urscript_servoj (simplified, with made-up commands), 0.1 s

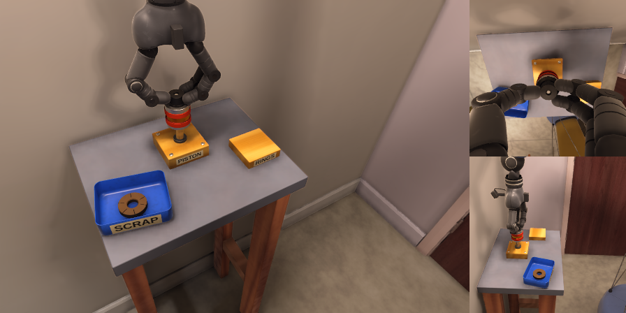R joints 124 11 -131 90 -57 34 -82, 836 -17 126, 0 -1 -100, -36 -93 1, 18, tips 0 -22 158, 15 20 160, -15 18 160. Torso joints 598. Camera 428 280 476, 47 -54 -70, -72 -69 5
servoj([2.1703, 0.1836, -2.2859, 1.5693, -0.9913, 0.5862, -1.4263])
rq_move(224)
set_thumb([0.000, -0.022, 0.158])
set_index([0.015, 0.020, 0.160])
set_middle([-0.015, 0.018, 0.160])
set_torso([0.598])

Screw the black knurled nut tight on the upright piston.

servoj([2.1303, 0.2115, -2.2182, 1.5543, -1.0703, 0.5551, -1.0216])
rq_move(249)
set_thumb([0.000, -0.006, 0.150])
set_index([0.015, 0.005, 0.153])
set_middle([-0.015, 0.005, 0.153])
